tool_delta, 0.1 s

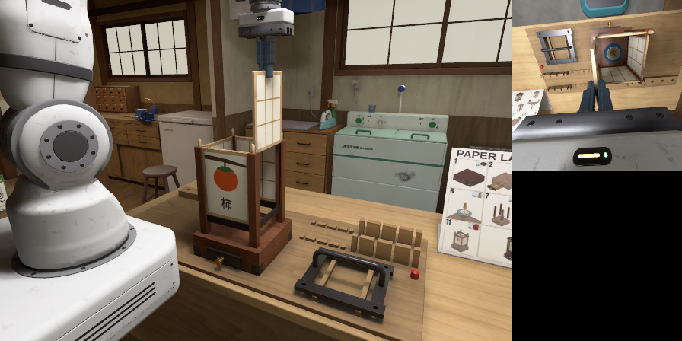R 23 -1 728, 0 100 0, -87 0 49, 5. Base. Camera 482, 0 30 95, 100 2 0

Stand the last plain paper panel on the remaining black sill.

R500500516500500500495 B500500500
